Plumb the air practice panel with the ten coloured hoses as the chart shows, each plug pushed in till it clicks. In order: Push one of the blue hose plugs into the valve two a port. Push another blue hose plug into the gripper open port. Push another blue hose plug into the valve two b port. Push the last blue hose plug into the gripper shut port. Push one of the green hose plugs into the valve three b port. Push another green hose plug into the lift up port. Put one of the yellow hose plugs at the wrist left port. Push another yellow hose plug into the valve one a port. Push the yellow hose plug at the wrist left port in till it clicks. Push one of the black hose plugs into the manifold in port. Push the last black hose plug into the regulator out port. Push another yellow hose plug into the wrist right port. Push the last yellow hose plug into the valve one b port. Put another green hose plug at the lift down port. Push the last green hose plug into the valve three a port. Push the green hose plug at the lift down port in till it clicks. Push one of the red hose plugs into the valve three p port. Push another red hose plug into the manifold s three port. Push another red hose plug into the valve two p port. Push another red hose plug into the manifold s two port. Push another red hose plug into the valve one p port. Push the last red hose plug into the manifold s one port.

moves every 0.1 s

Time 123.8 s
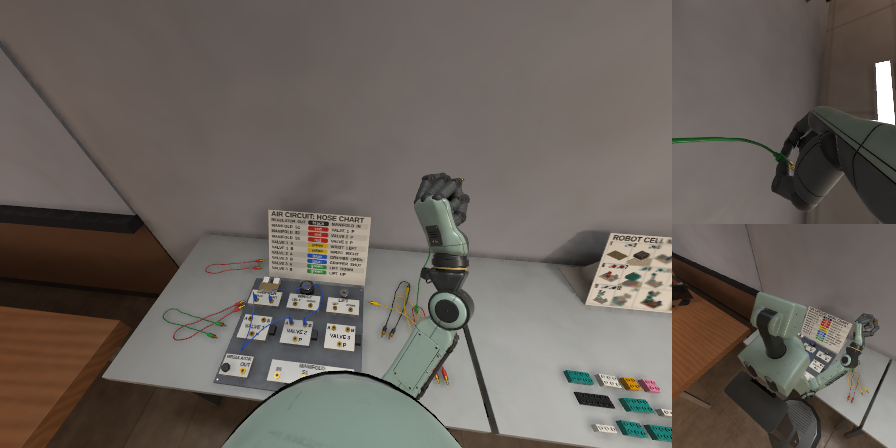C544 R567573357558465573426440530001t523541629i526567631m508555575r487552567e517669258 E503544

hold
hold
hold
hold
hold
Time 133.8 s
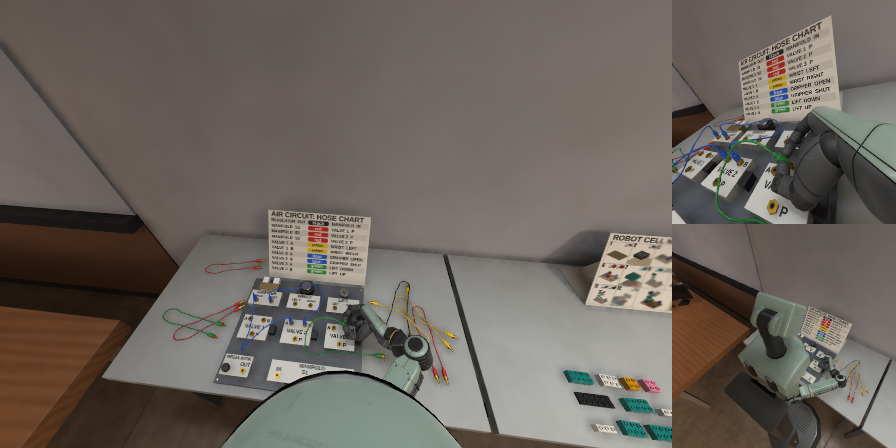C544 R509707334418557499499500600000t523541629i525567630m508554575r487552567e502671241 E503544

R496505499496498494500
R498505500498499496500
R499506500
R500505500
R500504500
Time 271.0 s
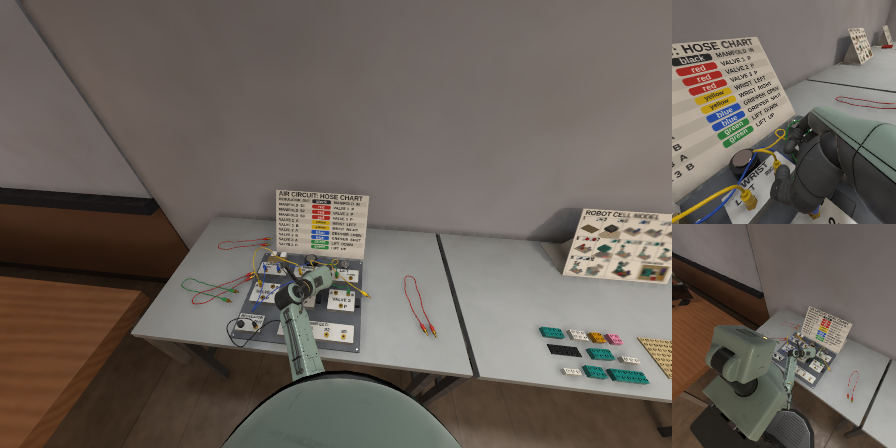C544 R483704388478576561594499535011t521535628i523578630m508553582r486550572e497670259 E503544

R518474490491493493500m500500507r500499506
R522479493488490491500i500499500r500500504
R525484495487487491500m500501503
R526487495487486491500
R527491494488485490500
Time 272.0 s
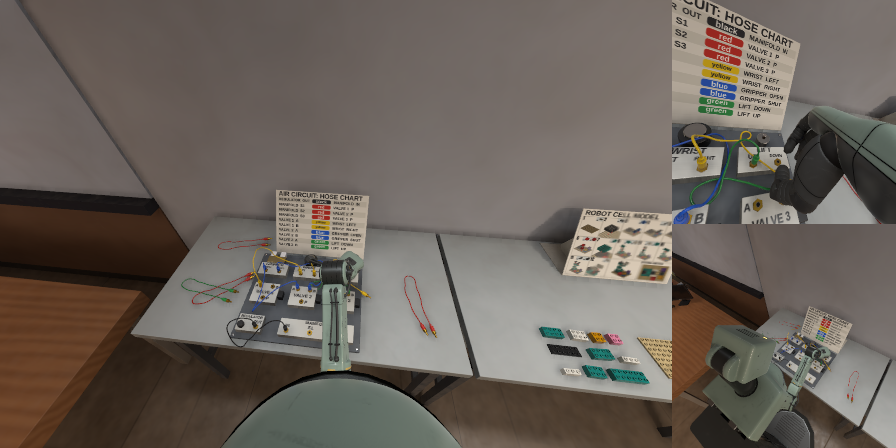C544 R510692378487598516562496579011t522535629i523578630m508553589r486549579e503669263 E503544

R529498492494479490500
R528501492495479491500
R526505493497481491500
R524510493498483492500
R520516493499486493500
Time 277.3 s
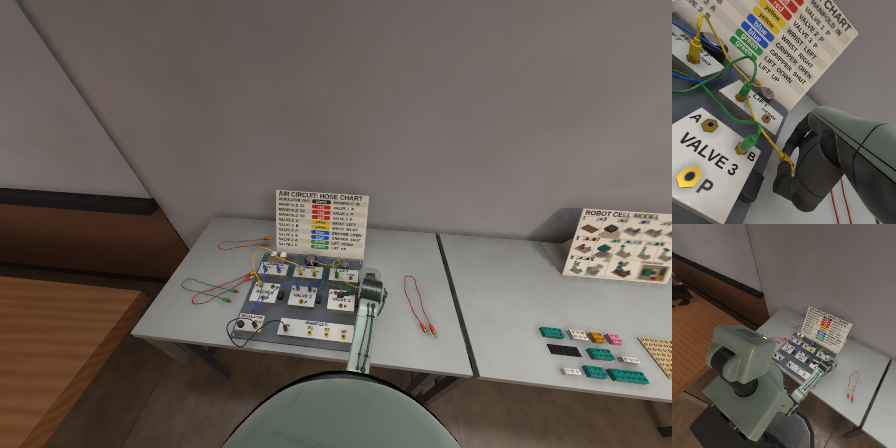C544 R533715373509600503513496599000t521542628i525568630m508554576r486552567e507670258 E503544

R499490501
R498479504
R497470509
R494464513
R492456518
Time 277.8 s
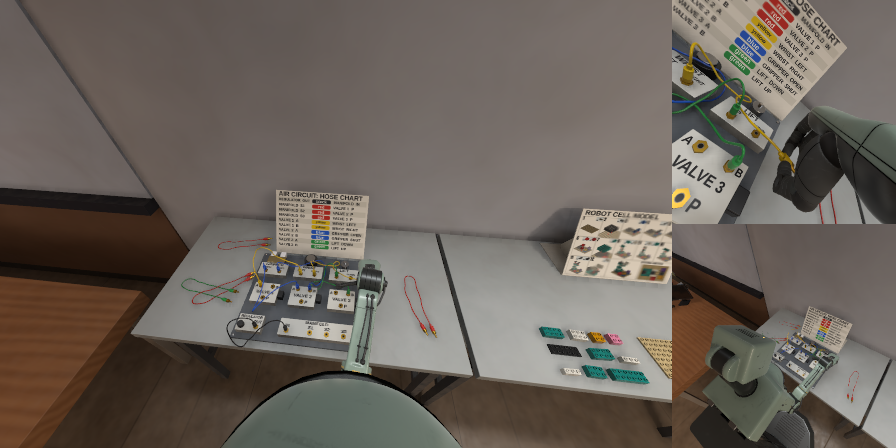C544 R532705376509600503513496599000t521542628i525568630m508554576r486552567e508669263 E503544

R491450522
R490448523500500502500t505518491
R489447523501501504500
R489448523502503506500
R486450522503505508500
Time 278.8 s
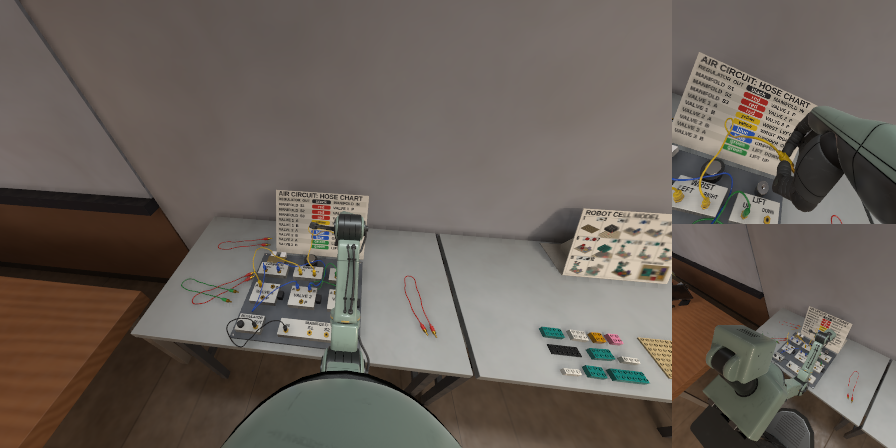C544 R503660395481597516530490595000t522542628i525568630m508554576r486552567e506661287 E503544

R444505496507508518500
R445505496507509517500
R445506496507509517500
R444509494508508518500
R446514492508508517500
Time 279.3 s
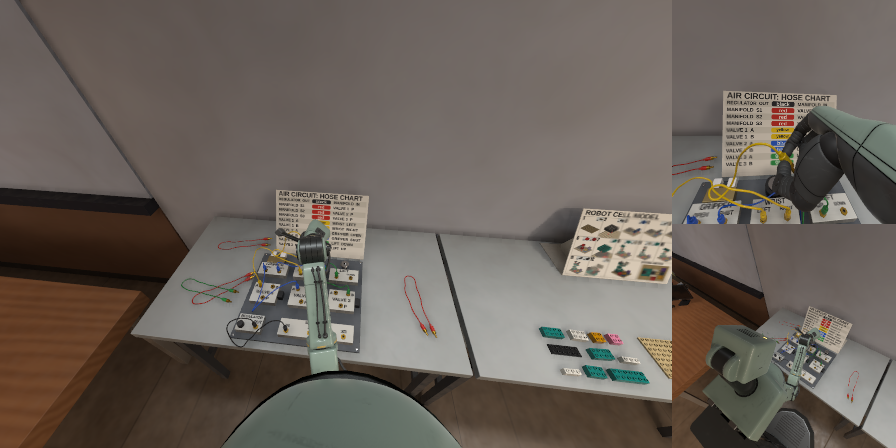C544 R471663394455583534549491587000t522542628i525568630m508554576r486552567e498666274 E503544

R451524489507508516500
R456534486506508515500
R462541484505506513500
R466543483505505511500
R469541484504504509500
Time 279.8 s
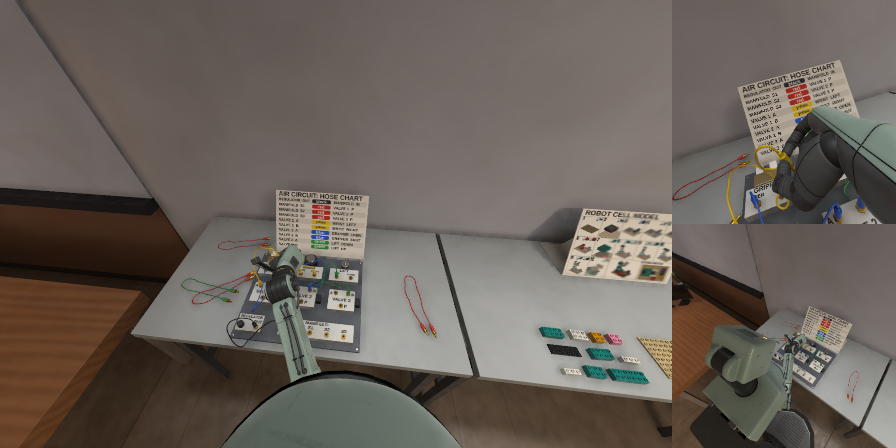C544 R446681387442565549562496578000t522542628i525568630m508554576r486552567e497670257 E503544

R473538486503503506500
R478534489501502504500
R484531491
R490527495
R495523497
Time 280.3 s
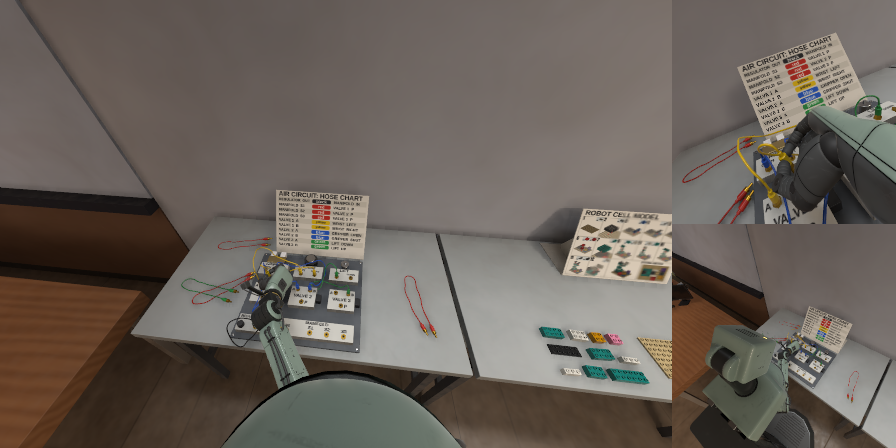C544 R435699381440560553565498576000t522542628i525568630m508554576r486552567e497670253 E503544

R499517499
R501513500t503519491i504482490
R501507500500500500500
R500502500
hold
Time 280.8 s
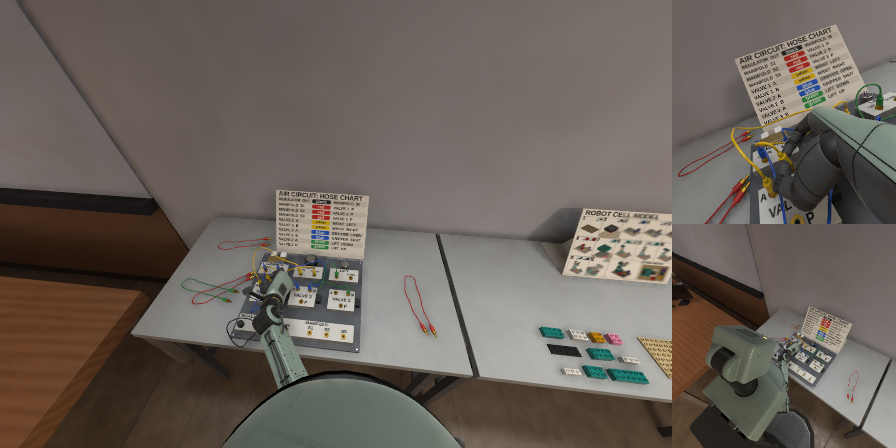C544 R435705381440560553564498576000t522542628i525568630m508554576r486552567e497670253 E503544

hold
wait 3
R502503499
R503505498
R503506499
R501506500
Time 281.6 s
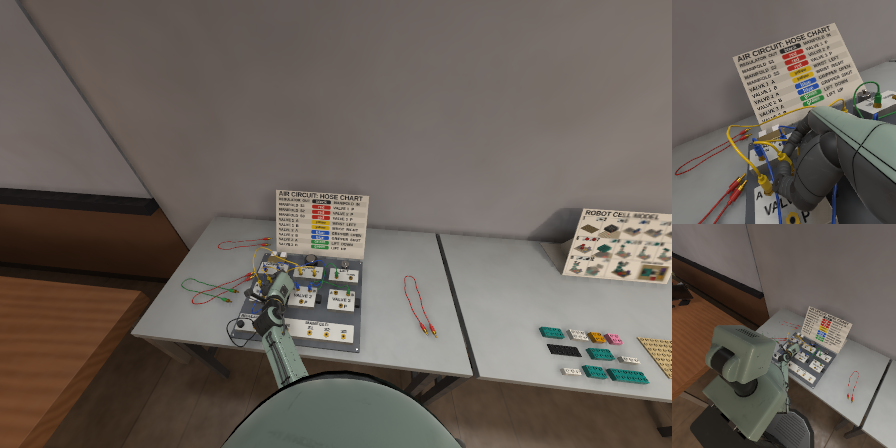C544 R436707381440560553564498576000t521542628i525568630m508554576r486552567e497671252 E503544

R500505500
R499504500501500501500
R500504500
R501504500
R501504499
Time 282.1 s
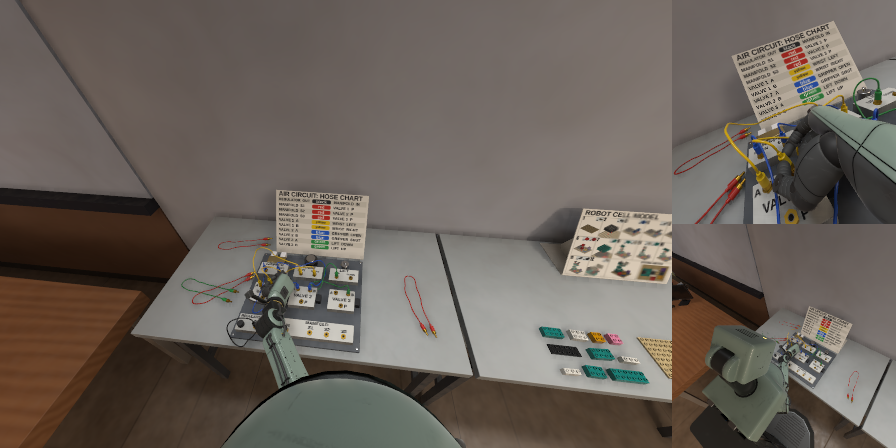C544 R436709381440559553565497576000t522542628i525567630m508554576r486552567e497671253 E503544

hold
hold
Rt503518491i504483490m500500499
Rt503514493i503486493
R502502499t502512494i502488494
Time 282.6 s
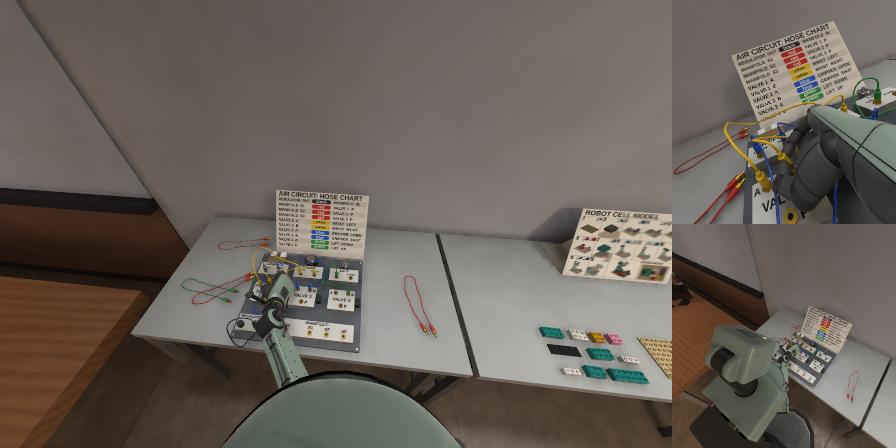C544 R436709381440559553565497576000t522542628i525567630m508554575r486552567e497671252 E503544

R504502497t502510495i502490495
R504503497t501509496i500491495
R504504498499500499500t501508496i501492496
R503503498496500496500t501508497i500493497
R502503499494500493500
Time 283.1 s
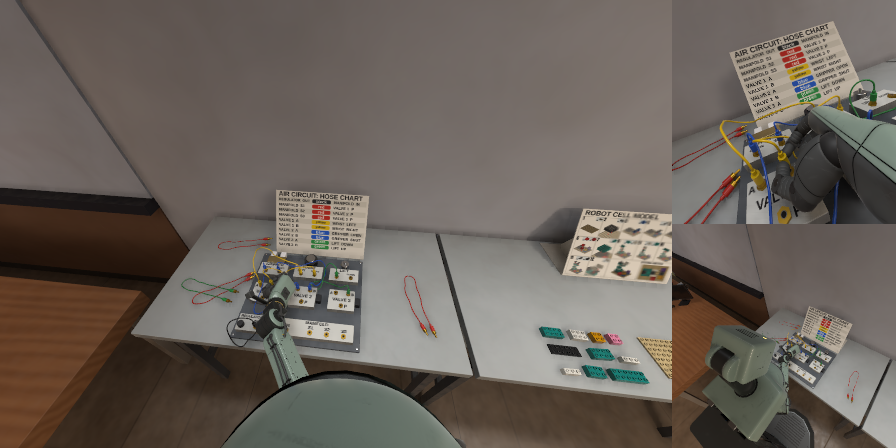C544 R437710380441562552565497576002t522540629i524568631m508554575r486552567e498671252 E503544

R500503499493500492500t500508497i501493497
R500503499492500492500
R501502499495499495500t500507497i501494497
R501503499498499498500
hold
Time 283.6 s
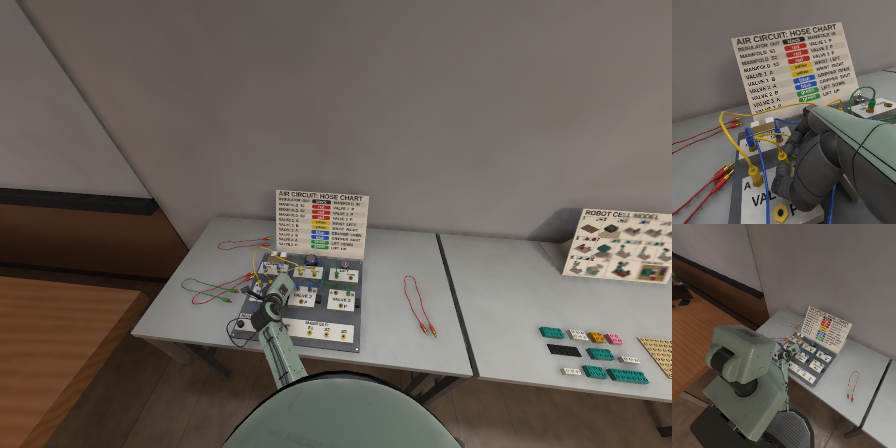C544 R438711379448572546564498577002t522540629i524568631m508554575r486552567e496670255 E503544

hold
hold
R501502500t501509496i502492496m500500501r500500501
R502502499t502515493i503486492m500499502r500499502
R502504499t502521489i504481488
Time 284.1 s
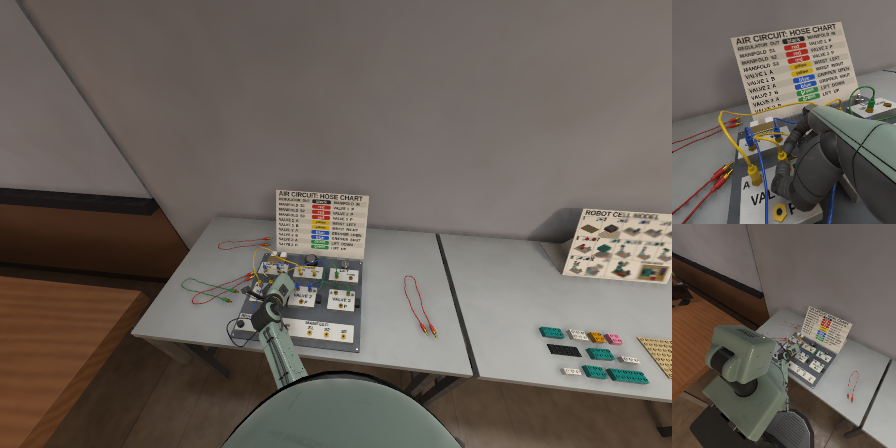C544 R438711379448572545564498577001t523541629i526568631m508553577r486551568e496670254 E503544

R501506500
R501508500m500501499r500501499
R501510500
R501511499t502521489
R501511499
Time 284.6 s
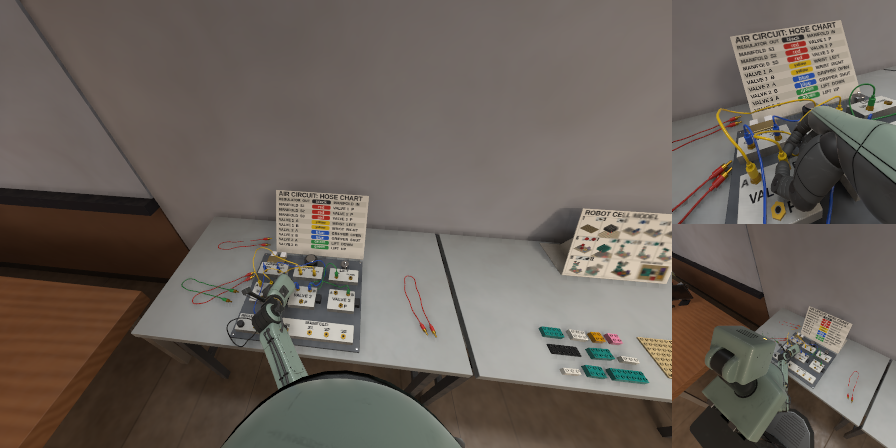C544 R438713379448572546564497577001t523541629i525568631m508554576r486552568e496670255 E503544

R501509500
hold
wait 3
R501506500t501519490i503483490m500500501r500500501
R501504500t500510495i501493495m500499506r500498505
R501502500t499499500i499505499m500498509r500497508
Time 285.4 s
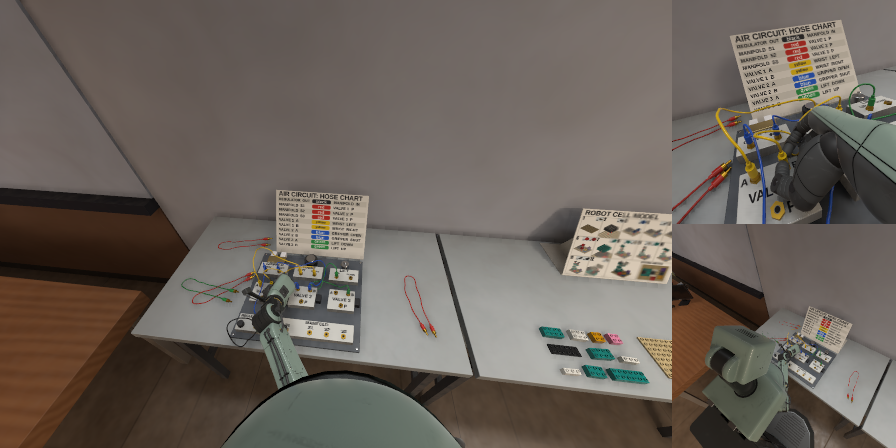C544 R438713379448572545564498577001t524541629i525568630m508553579r486550570e496670254 E503544

R501501500t498494501i498510500m500500507r500499507
R501500499t499493501i499511500m499501505r500499508
R502497499t499494500i499507501m499501504r501499508
R505490496t500498499i500502500m500499505r501499507
R507482493500500499500t500501499i500499500m500500502
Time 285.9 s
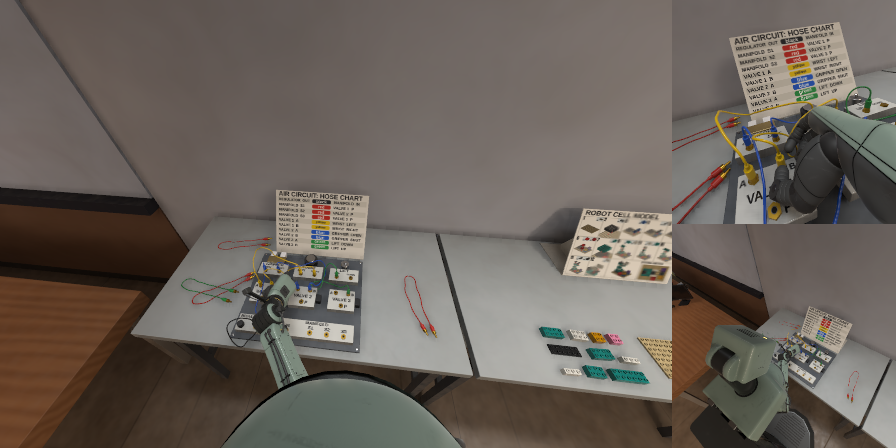C544 R439711377448572545564498577013t522534629i523579631m508553588r487548582e497670253 E503544

R505472491499498496500t500501500m500499502
R498465491498495493500
R485464493496492487500r500500498
R473468496495489482500r499500497
R465476497494487479500
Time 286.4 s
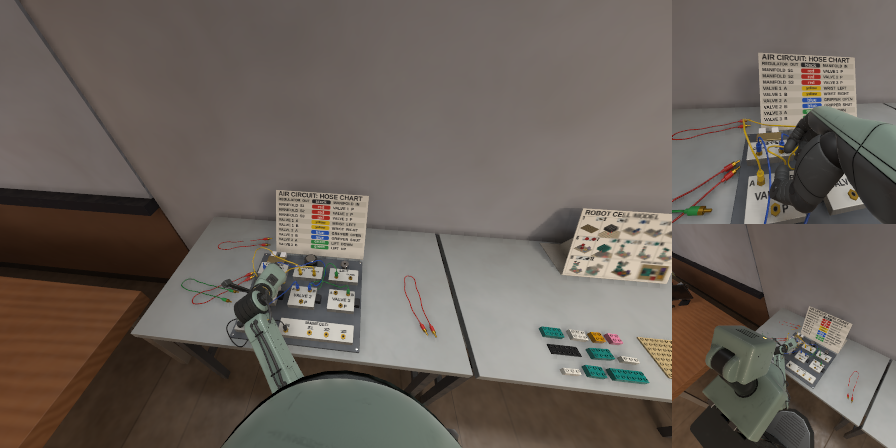C544 R433693373461586534551489585011t522535629i523578630m508552590r487548581e493670256 E503544

R462485497494486478500r500500498
R462492497494486478500
R463496497495486478500
R463498497495486478500
R462499497494486478500
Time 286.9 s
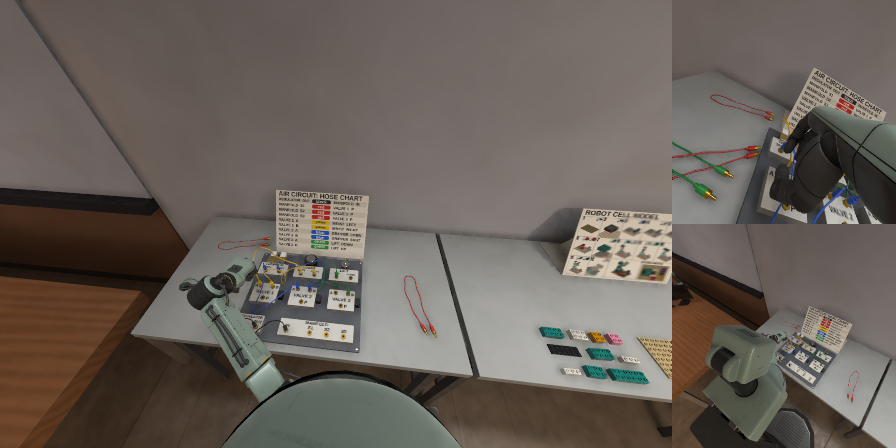C544 R414690370495598519521483596011t522535629i523578630m508552590r487548580e476664270 E503544

R462499496494486479500
R461501496495486479500
R462506496495486480500
R464512496496487481500
R469518496497489484500
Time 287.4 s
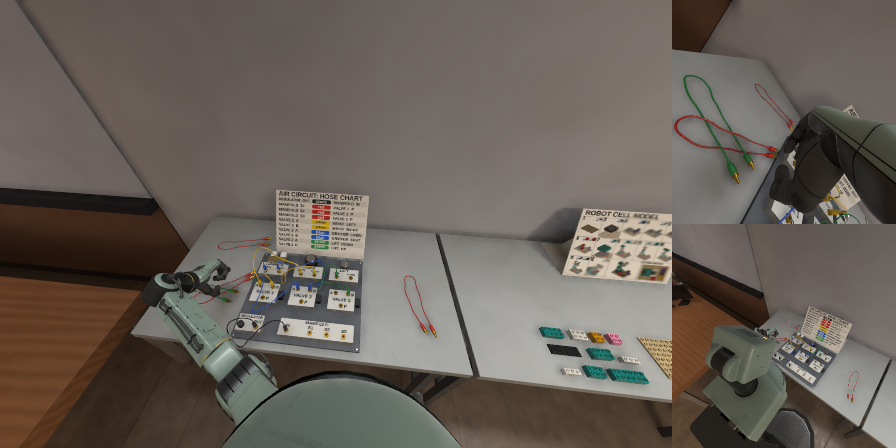C544 R395694368530595512490490599011t522535629i523578630m508552590r487548580e455651279 E503544

R474523496497491488500
R482525497498494493500
R488526498499497497500
R494524499500498499500
R498520500
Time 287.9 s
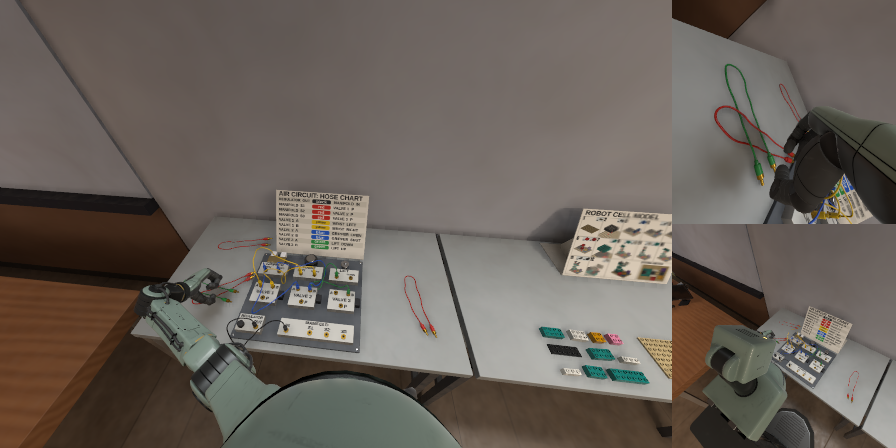C544 R388706367540591513481495598011t522535629i523578630m508552590r487548580e445643282 E503544

R500516500
R500510500
R500505500
hold
hold
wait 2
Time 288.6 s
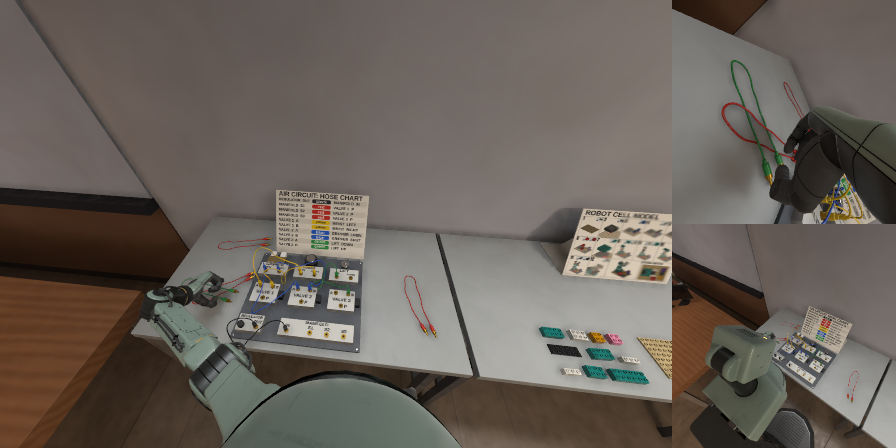C544 R388711367539591513481494598011t522535629i523578630m508552590r487548580e445642283 E503544

R505507501
R510514502
R511518502
R510519502
R507518501500499500500
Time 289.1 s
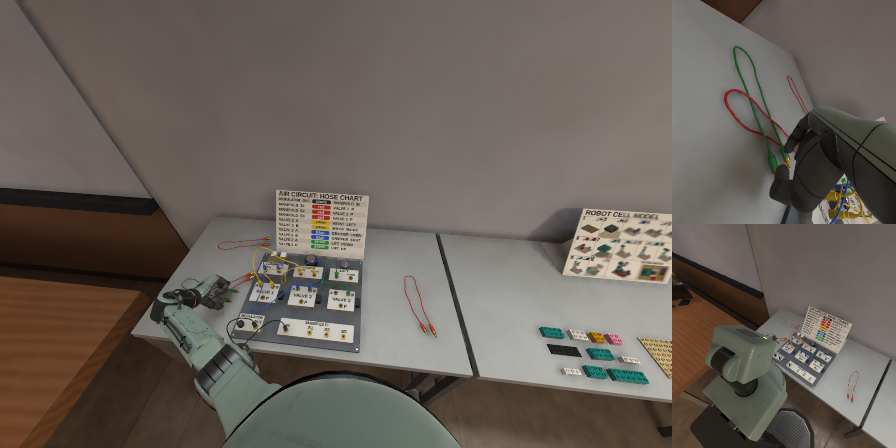C544 R392719368539591513481495598011t522535629i523578630m508552590r487548580e447644283 E503544

R503515501
R501511500
R500508500
hold
hold
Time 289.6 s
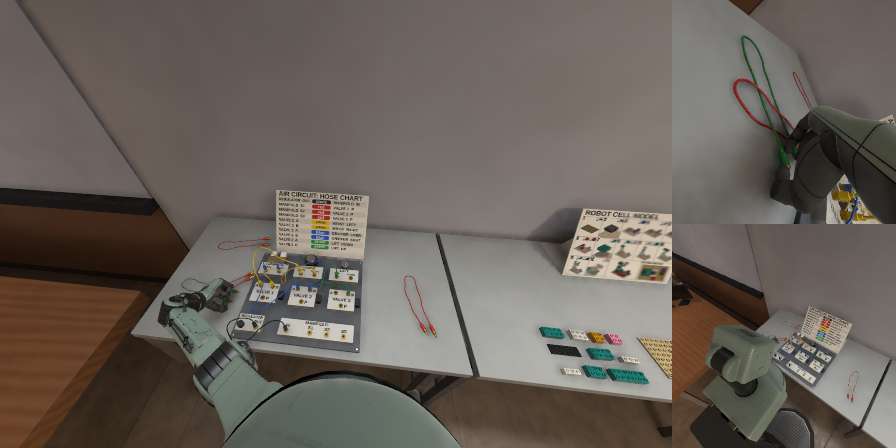C544 R393724368539591513480495598011t521535628i523578630m508552590r487548580e446642284 E503544

Rt501501500i500498500
Rt501504500i500495500
hold
Ri501495500
Rt500502500i500495500
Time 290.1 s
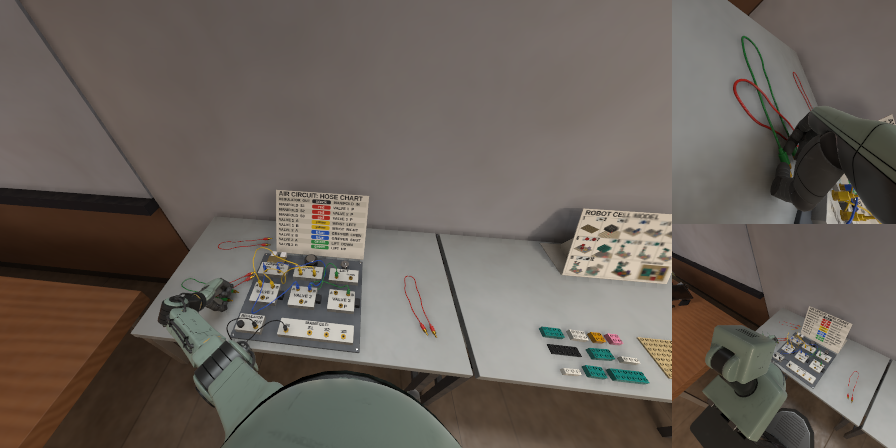C544 R393724368539591513480494598005t522539628i524574630m508552590r487548580e446643284 E503544

Rt500497500i500499500
R501502499t501504497i501495497m500500498r500500498
R501504499t501511494i502489493m500500496r500500496
R500505499t502519492i503483491
R500505500i503486493m500500496r500500496
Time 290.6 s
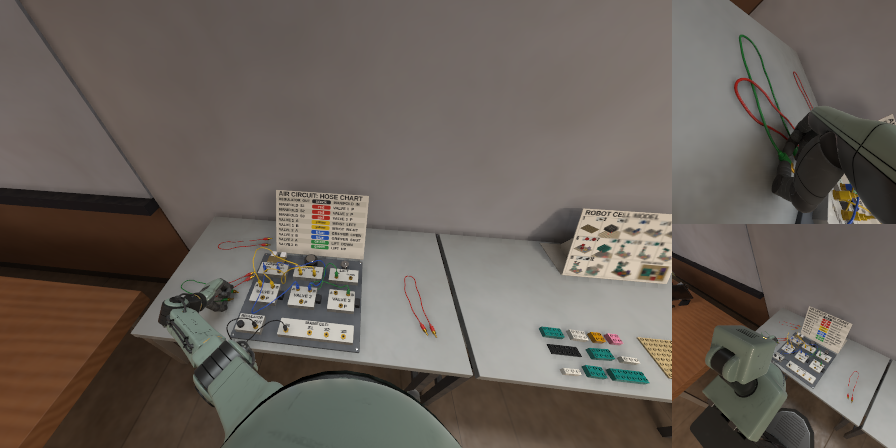C544 R392724368539591513480494598001t522541627i526569628m508552586r487549576e445642284 E503544

Ri502485493m500500496r500500497
R501502499499500500500t503516493i499485493m500500496r500500497
R500497499t503516492m500500496r500500497
R501490500i501484491m500500496r500501497
R501484499t504515492i503485491m500500496r500501497
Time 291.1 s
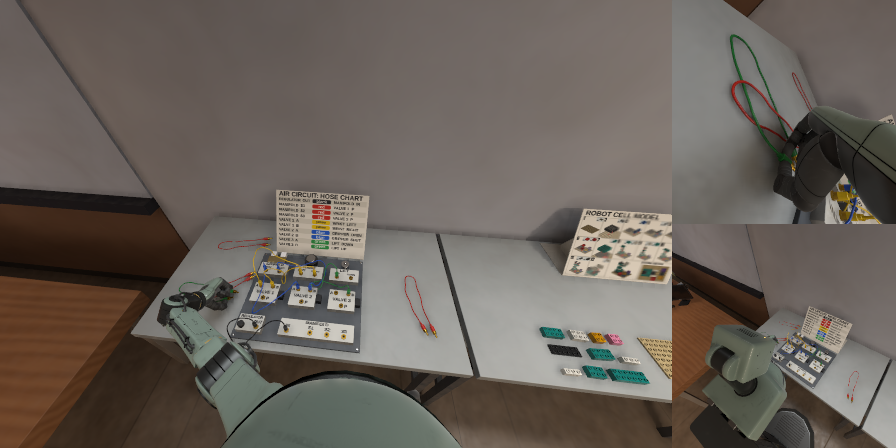C544 R393722368539591513480495598000t520542628i524569630m508552580r487549571e448644283 E503544

R501483499t503511494i502489493m500500497r500501497
R500485500t503507496i502493496m500500497r500501497
R500491500t502506497m500501498
Ri501493497r499501498
Rm500502499r499502499
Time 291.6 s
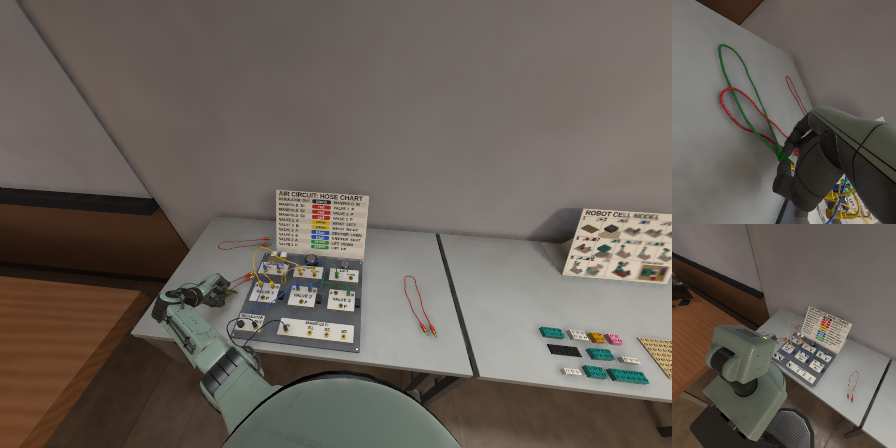C544 R393716368539591513480495598000t521542628i525568630m508553576r487550568e449646282 E503544

Rt502508497i501492497
hold
hold
R498491500
R494481501
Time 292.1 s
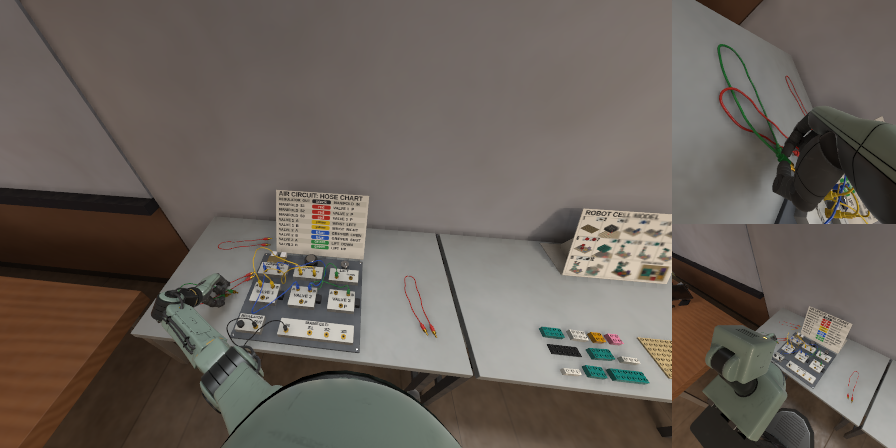C544 R393716368539591513480495598001t521541628i525568630m508554575r486552567e449646282 E503544

R485474501
R477471501
R468466501
R463463502501500500500
R461462502504499501500
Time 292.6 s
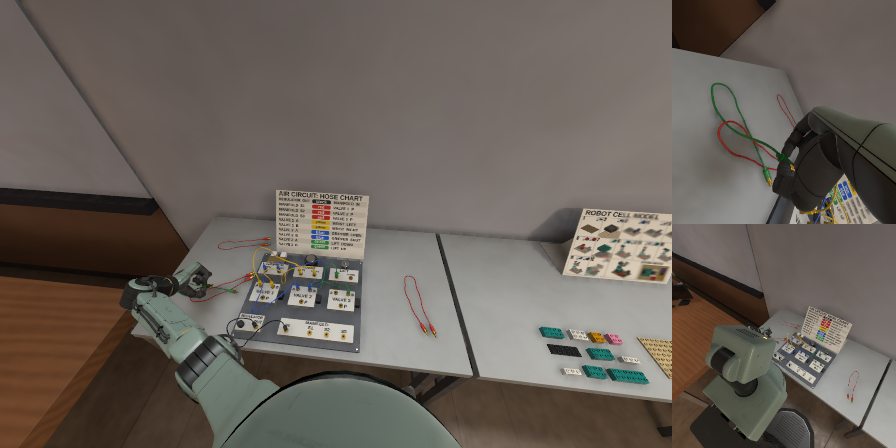C544 R378698369539591514480494598001t521541628i525568630m508554575r486552567e438635285 E503544

R461461501506498503500
R461461500508497504500
R461461500511497505500
R462462500513497506500
R465461500514496506500
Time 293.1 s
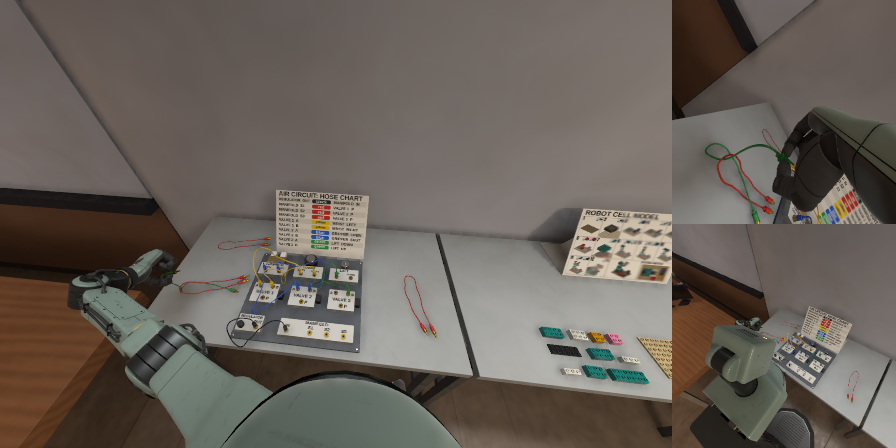C544 R358678370532590529477478595001t521541628i525568630m508555575r486552567e425620284 E503544

R476462499514495506500
R488462498514496506500t502511495i502490495
R499466497513497506500t502513494i502489494
R507470496512497505500t502515492i502487492
R512474496512497504500t503516492i502485491
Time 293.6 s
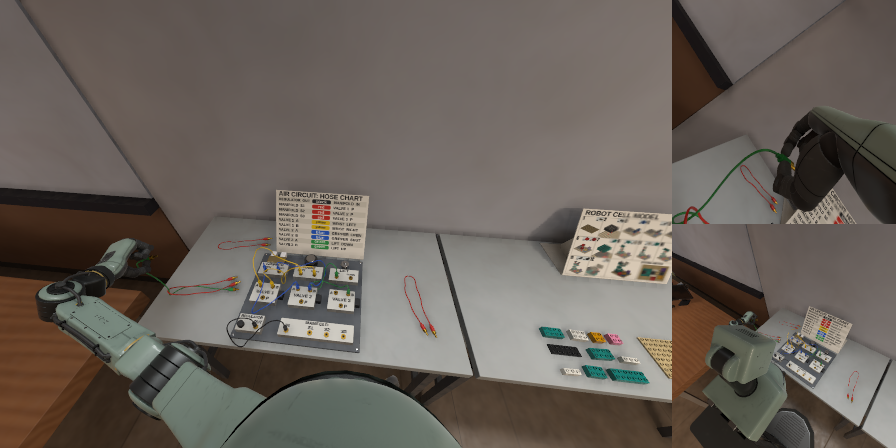C544 R349656370518582555474450583000t521542628i526568631m508555575r486552567e429630277 E503544

R515473496512497505500t504519490i503483489
R519470495514496505500
R522467494516496506500
R525463492518496507500
R528458492520495508500
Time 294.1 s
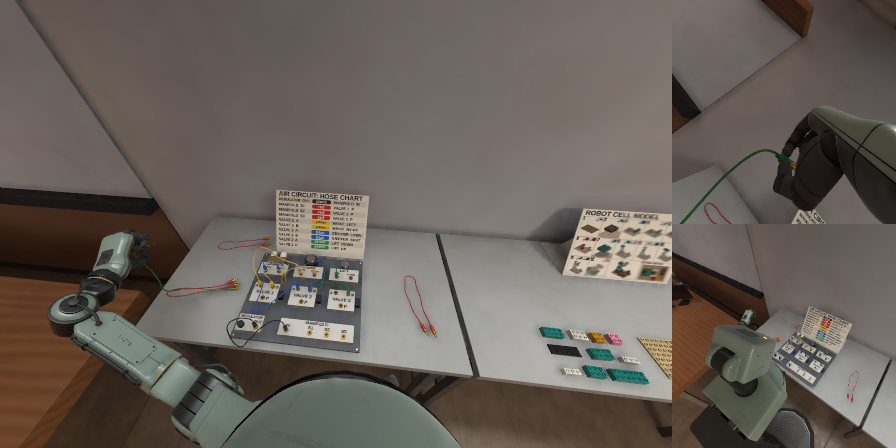C544 R359637367505565576475427564000t521542628i524568631m508555575r486552567e443646270 E503544

R529455492521495508500
R530455493521495508500
R529455493521495508500
R529455493520495508500
R529455493519495508500
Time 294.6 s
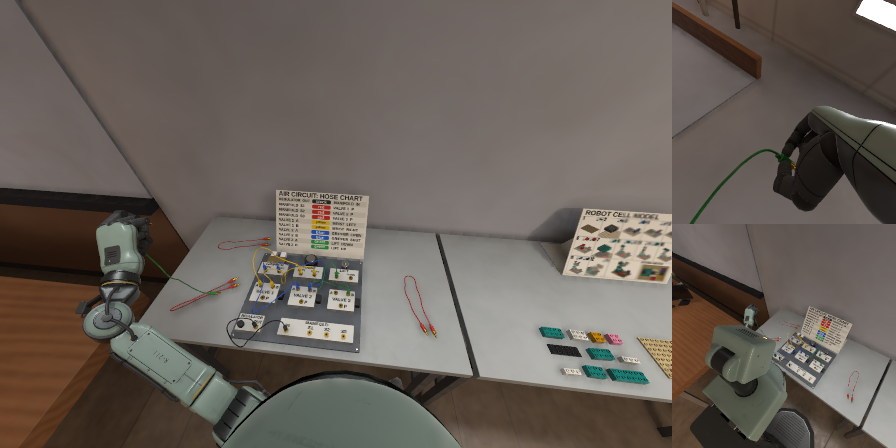C544 R373610363488531594484406529000t521542628i524568631m508555575r486552567e458658266 E503544

R529455493518496507500
R529455493516496507500
R529455494515496506500
R527457494512497505500
R525459495510498504500
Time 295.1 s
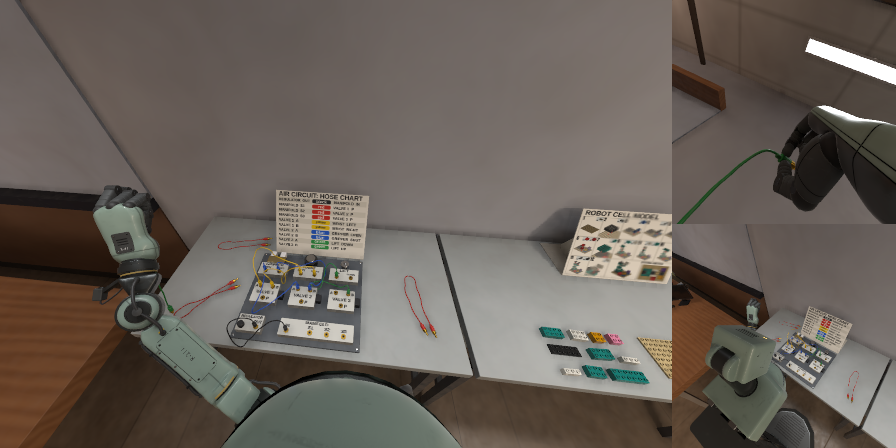C544 R388584359478502598494400501000t521542628i524568631m508555575r486552567e466661266 E503544

R522464495507499503500
R519469495505499502500
R516473496504499502500
R514477497
R510483498
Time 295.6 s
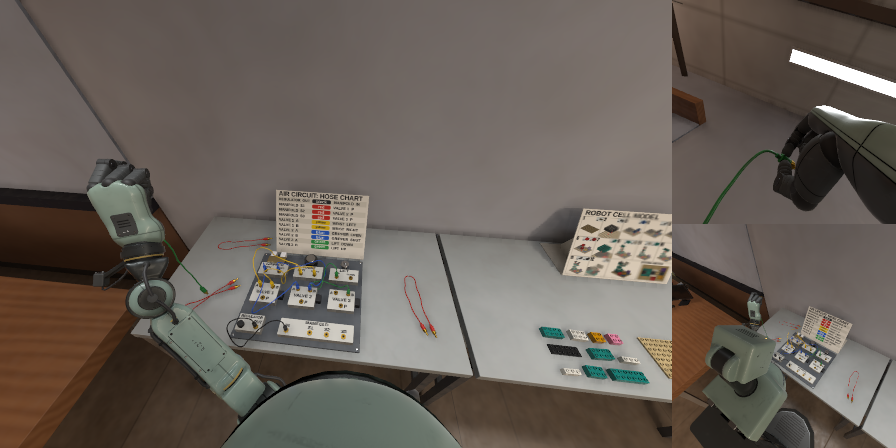C544 R397567357476493597497400492000t521543628i524568631m508555575r486552567e467661269 E503544

R507487498t503515492i504484490
R504493499501500500500t502512494i503487492
R502497499t502508496i502490494m500500499
Rt502507497i502491495
R500500500m501500500
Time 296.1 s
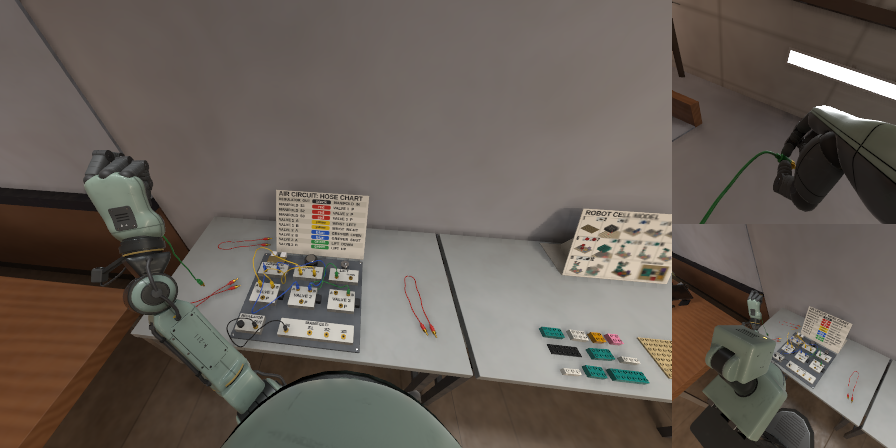C544 R400563356476492597497400491000t521542628i525568631m508555575r486552567e466660270 E503544

Rm500500501
hold
hold
hold
hold
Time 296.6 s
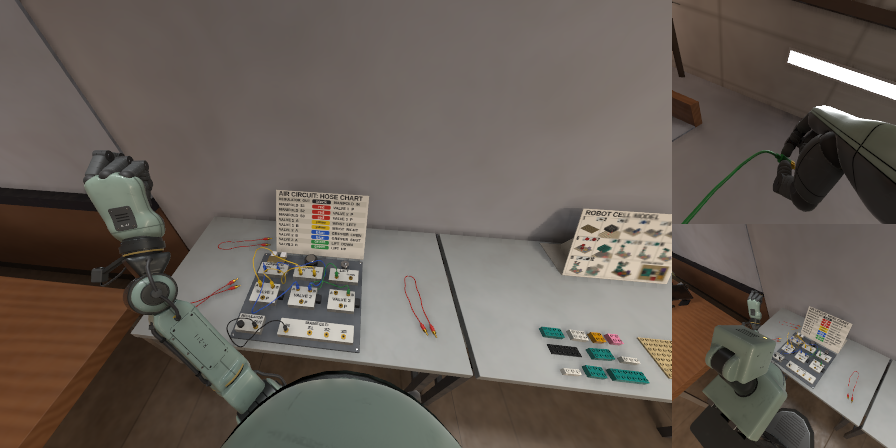C544 R399563356476492597497400491000t521542628i525568631m508555575r486552567e466660270 E503544

hold
hold
hold
hold
hold
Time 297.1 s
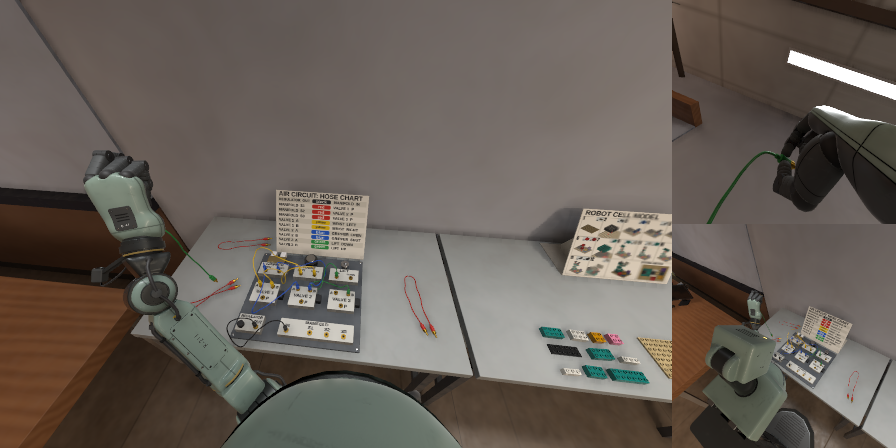C544 R399563356476492597497400491000t521542628i525568631m508555575r486552567e466660270 E503544

hold
hold
hold
hold
hold
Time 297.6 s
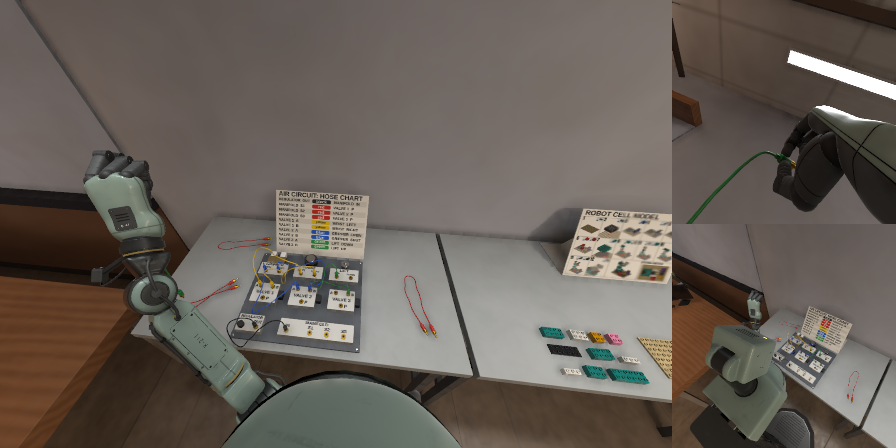C544 R399563356476492597497400491000t521542628i525568631m508555575r486552567e466660270 E503544

hold
hold
hold
hold
hold
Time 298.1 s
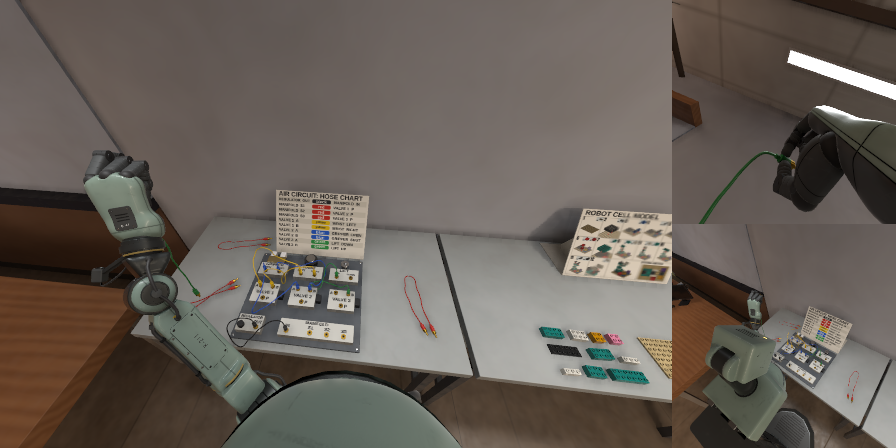C544 R399563356476492597497400491000t521542628i525568631m508555575r486552567e466660270 E503544

hold
hold
hold
hold
hold
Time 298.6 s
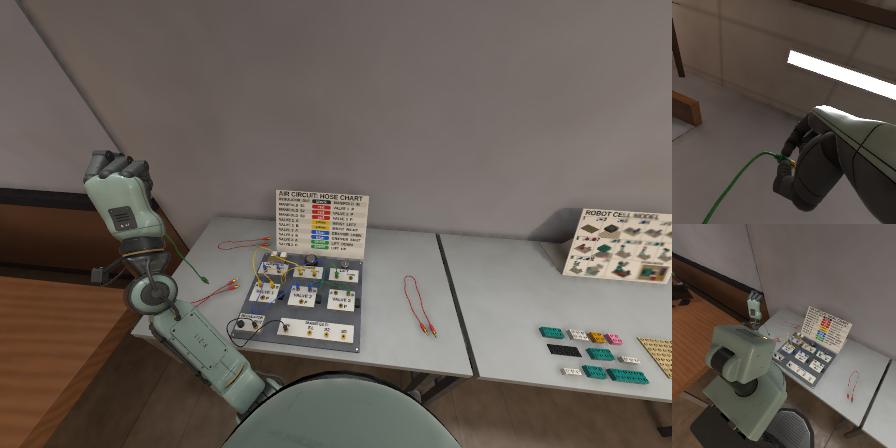C544 R399563356476492597497400491000t521542628i525568631m508555575r486552567e466660270 E503544

R513500501
R526500503
R538499504500500501500
R547499504t501509496i502489493
R555500505501501502500t501508497i502490494
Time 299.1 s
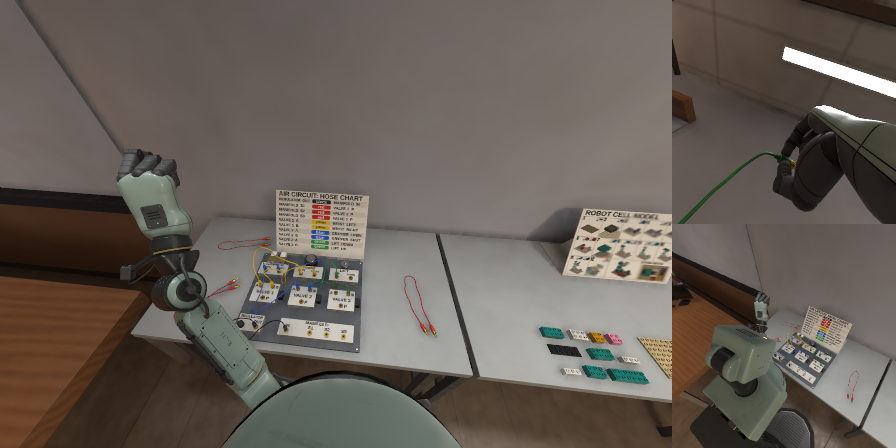C544 R415563358476492597498400491000t521542628i525568631m508555575r486552567e475664269 E503544

R561500506501501503500t501510496i502488493
R565500506501501505500t502512495i502487491
R567500506501502506500t502514494i502485490
R567499506500502507500t503516493i504483489
R566499507500502509500t503518491i504482487
